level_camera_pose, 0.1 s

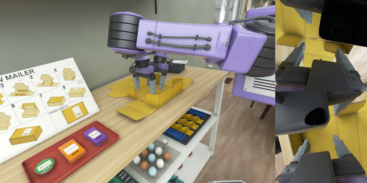R 60 351 790, -26 93 -27, -73 -1 68, 71. L 5 340 731, 1 100 0, 74 -1 -68, 92. Base. Camera 423, -4 43 90, 100 10 0
R515588448474593473427499568071 L501585433501600500574499432092 B500500500

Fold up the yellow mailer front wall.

R522578442472591469426500567062 L501585433500600500574500432092
